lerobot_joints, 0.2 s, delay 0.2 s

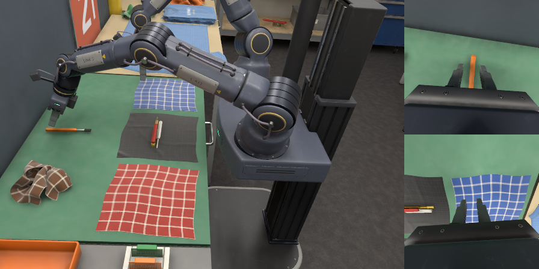R joints -13 33 -19 104 -14 43 2, 458 -236 853, 0 0 -100, 7 -100 0, 21. L joints -19 78 -2 43 -35 45 39, 725 -2 797, 42 0 -91, 5 -100 2, 35. Torso joints 475. Base. Camera 294 875 1443, -6 -79 -61, -100 2 7
{"right_j1.pos": -12.6, "right_j2.pos": 33.4, "right_j3.pos": -19.4, "right_j4.pos": 104.4, "right_j5.pos": -13.6, "right_j6.pos": 42.9, "right_j7.pos": 2.4, "right_grip.pos": 19, "left_j1.pos": -18.6, "left_j2.pos": 78.2, "left_j3.pos": -2.0, "left_j4.pos": 43.3, "left_j5.pos": -34.7, "left_j6.pos": 44.7, "left_j7.pos": 39.4, "left_grip.pos": 32, "t1.pos": 474.5, "forward.pos": 0.0, "left.pos": 0.0, "turn_left.pos": 0.0}

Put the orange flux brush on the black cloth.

{"right_j1.pos": -12.2, "right_j2.pos": 33.6, "right_j3.pos": -20.3, "right_j4.pos": 103.7, "right_j5.pos": -12.9, "right_j6.pos": 43.2, "right_j7.pos": 4.3, "right_grip.pos": 19, "left_j1.pos": -18.8, "left_j2.pos": 79.9, "left_j3.pos": -2.1, "left_j4.pos": 41.2, "left_j5.pos": -34.7, "left_j6.pos": 45.0, "left_j7.pos": 39.5, "left_grip.pos": 32, "t1.pos": 474.5, "forward.pos": 0.1, "left.pos": 0.2, "turn_left.pos": 0.0}
